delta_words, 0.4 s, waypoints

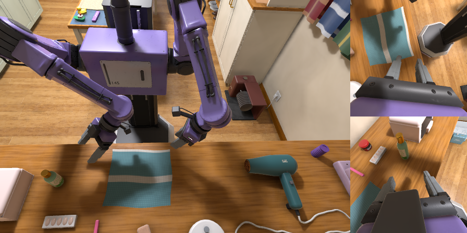R -278 654 292, -61 64 -46, -60 0 80, 78. L 47 609 322, -46 89 3, 35 15 92, 39. Base. Camera 740, 5 82 57, 100 -6 0

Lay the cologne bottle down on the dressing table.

R left 65 down 12 near 61 cw 1 close 3 L right 0 B500500500
